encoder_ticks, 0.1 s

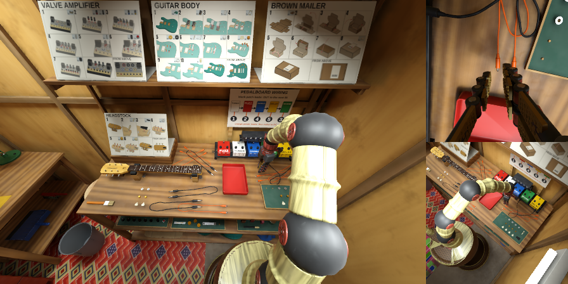R joints 19 20 30 90 0 41 -117, 576 -192 98, 0 0 -100, -99 -13 0, 20. Torso joints 247. Base. Camera 58 181 901, 70 -8 -71, -11 -99 0
2269,2273,2385,3068,2047,2511,720,20,247,0,0,2048

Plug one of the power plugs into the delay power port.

2281,2309,2401,3053,2046,2475,737,25,246,0,0,2048
